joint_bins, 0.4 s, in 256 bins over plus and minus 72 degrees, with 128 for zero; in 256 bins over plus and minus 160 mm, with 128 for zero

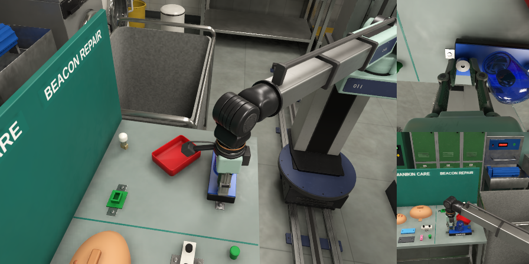R joints 39 96 226 229 0 -96 -136, 760 -568 53, 0 0 -100, -99 -13 0, 24. Torso joints 563. Camera 1228 -602 651, -73 -6 -68, -13 99 6

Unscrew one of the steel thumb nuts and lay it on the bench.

128 128 128 128 128 128 149 103 128
